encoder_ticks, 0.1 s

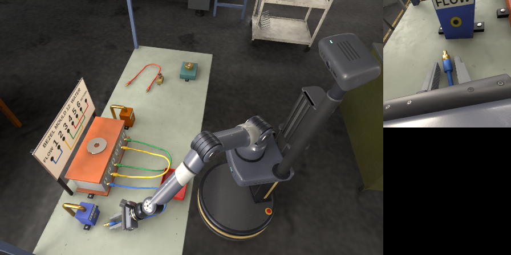R joints -27 71 55 -89 21 -77, 772 278 865, 84 3 -55, 4 -100 0, 31. Torso joints 503. Base. Camera 523 639 1975, -13 -60 -79, -99 16 4
1738,2851,2672,1036,2286,1175,31,503,0,0,2048

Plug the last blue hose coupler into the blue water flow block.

1738,2851,2674,1023,2286,1188,2,503,0,0,2048
